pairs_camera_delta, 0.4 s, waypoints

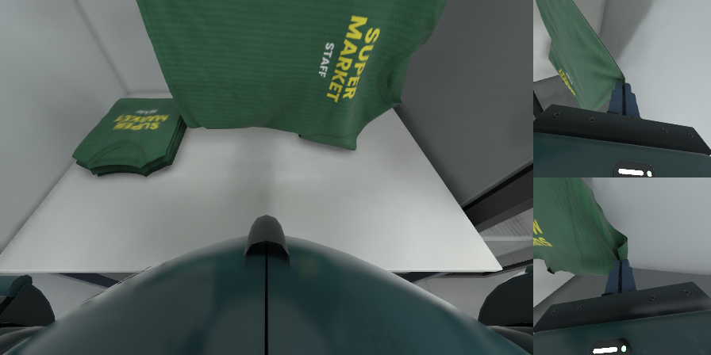R 285 -458 215, 4 -37 93, 3 -93 -38, 2. L -253 -444 280, 53 -21 82, -22 -97 -10, 3. Base. Head 0 52. Camera 1279, 0 -61 -79

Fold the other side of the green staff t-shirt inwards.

R: position x=+0 y=+0 z=+0 rotation rx=+0.1 ry=+0.1 rz=+0.0 grip=-2 | L: position x=+0 y=+0 z=+0 rotation rx=+0.1 ry=-0.1 rz=+0.0 grip=-3 | base forward=+0 left=+0 turn_left=+0.0 | head pan=+0.0 tilt=-0.1
